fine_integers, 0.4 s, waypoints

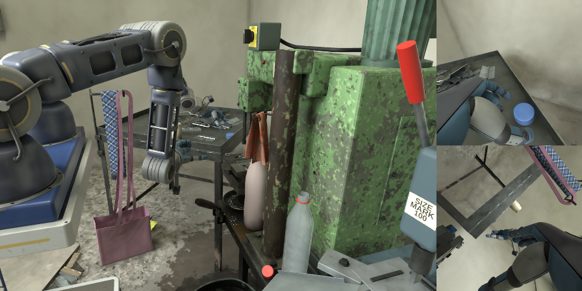R 612 220 694, 94 33 -10, -33 94 1, 81, tips 13 -11 103, 18 89 104, 4 90 105, -10 90 102. L 809 525 686, 54 -34 -77, -58 -82 -4, 38, tips 13 -4 104, 13 -74 105, 5 -37 62, -9 -34 55. Camera 411 -675 1066, 28 89 -35, 96 -29 1
61158,22010,69358,-2763,16553,2646,8060,1279,-1056,10319,1795,8895,10430,365,8960,10533,-1047,8993,10206,80910,52546,68650,26691,-8728,9802,3830,1291,-437,10409,1275,-7377,10523,515,-3676,6208,-857,-3357,5547

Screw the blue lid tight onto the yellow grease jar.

60391,25251,70030,-3406,16206,3294,8060,1323,-1129,10345,1798,8948,10439,371,8961,10536,-1041,9014,10257,81273,53725,68208,27002,-7299,9902,3851,1337,-428,10393,1266,-7464,10537,516,-3690,6171,-859,-3347,5499
